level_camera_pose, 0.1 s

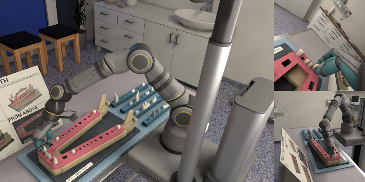R -297 696 658, 0 100 0, -64 0 -77, 2, tips 14 29 104, 14 51 105, 6 37 54. Base. Camera 1608, 4 54 84, 100 -7 0
R426674414500600500436500423002t500500500i500500500m500500500 B500500500

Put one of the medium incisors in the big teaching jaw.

R426676414500600500437500422000t500507498i501494498
